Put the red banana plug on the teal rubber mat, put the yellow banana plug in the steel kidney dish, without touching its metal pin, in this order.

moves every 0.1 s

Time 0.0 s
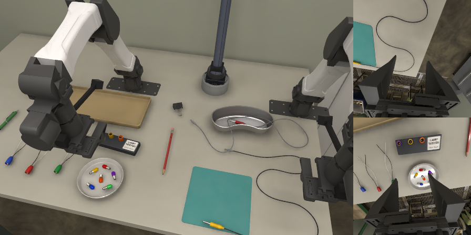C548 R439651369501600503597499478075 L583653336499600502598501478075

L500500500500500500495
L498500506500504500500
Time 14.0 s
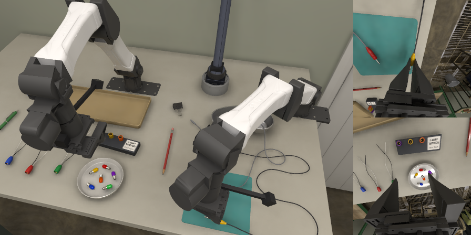C548 R439651369501600503597499478075 L521668318490599490464487408009

L501476503498500502500
L503467511498499502500
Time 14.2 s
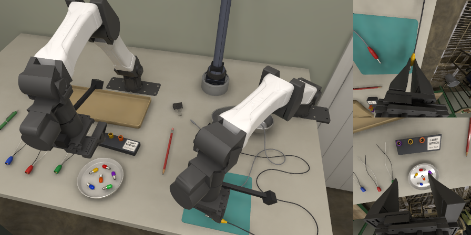C548 R439651369501600503597499478075 L521667319490599490464487408009

L506457523499498502500
L508454535500498501500
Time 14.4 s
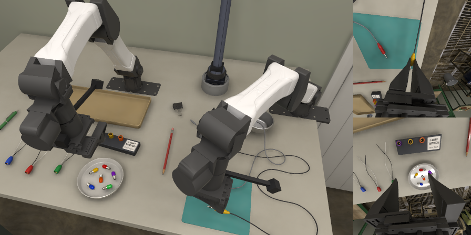C548 R439651369501600503597499478075 L522659323489599490465486407009

L511459546501498501500
L515470555502497500500
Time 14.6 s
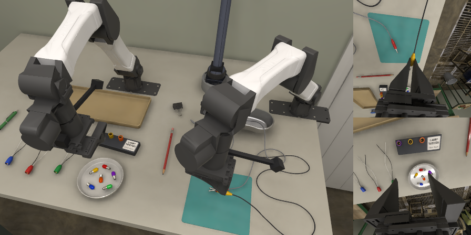C548 R439651369501600503597499478075 L524652332489599491466487407009

L518481559503497500500
L518489560503497500500
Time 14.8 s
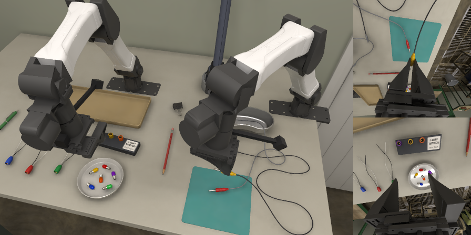C548 R439651369501600503597499478075 L527649343490599493468490406009

L517494560503497500500
L517497560502496501500
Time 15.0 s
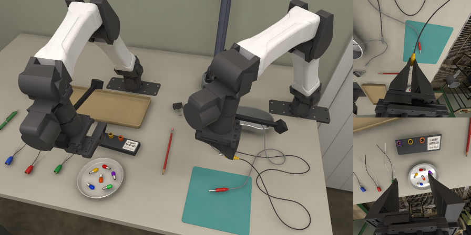C548 R439651369501600503597499478075 L531649354491599495470492405009

L517499561502496501500
L518501561503497501500
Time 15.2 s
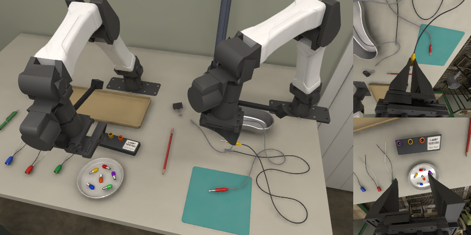C548 R439651369501600503597499478075 L534649365491600496472494404009

L517501560503497501500
L516501561503496501500
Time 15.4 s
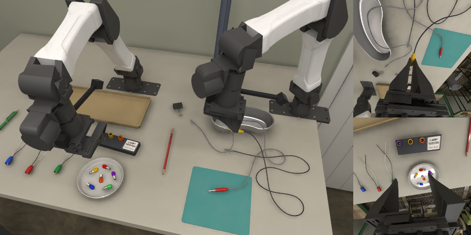C548 R439651369501600503597499478075 L536649374491600498473495404009

L515502562503496501500
L515506561503497501500
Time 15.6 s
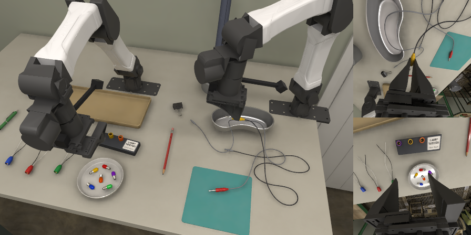C548 R439651369501600503597499478075 L539650388491600500476497403009

L516515557503497500500
L515523550
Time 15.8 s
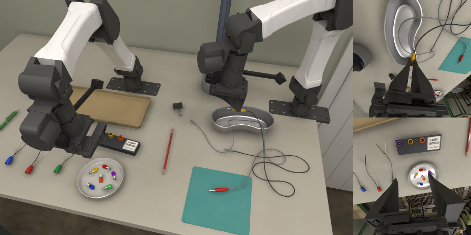C548 R439651369501600503597499478075 L542652396492600501477499403009

L511529534502498500500
L506529520502498501500
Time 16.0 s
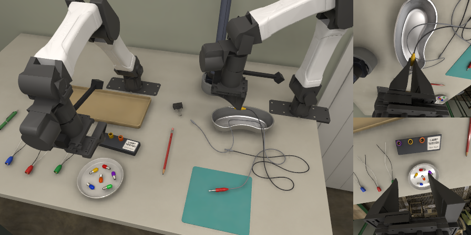C548 R439651369501600503597499478075 L544659404492600502479500402009

L502524510
L501517505501499501500
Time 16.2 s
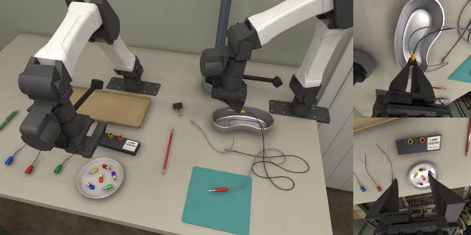C548 R439651369501600503597499478075 L544663405492600502480501402009

L501511503
L501508502
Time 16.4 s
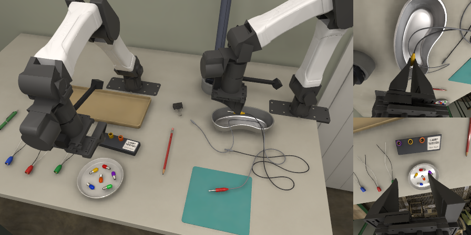C548 R439651369501600503597499478075 L544665405491600502480500402009

L501506502
hold
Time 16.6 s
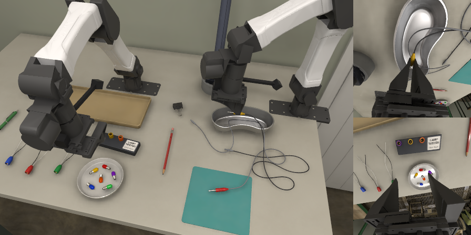C548 R439651369501600503597499478075 L545665405491600502480500402009

hold
hold
L506509499
